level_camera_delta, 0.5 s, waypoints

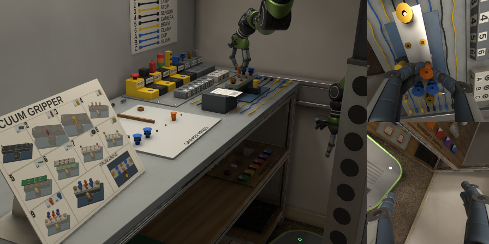R 610 719 1707, -14 87 48, -4 -49 87, 126, tips 0 -75 146, 12 74 147, -12 74 147. L 261 456 1945, 1 100 -2, -67 2 74, 11, tips 0 14 146, 12 -14 147, -12 -13 146. Base. Camera 1440, 0 35 94, 100 -1 0

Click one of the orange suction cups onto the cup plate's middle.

R500500500t500500500i500500500m500500500 L500507501498500499489t500495498i500505499m500504499 B500500500
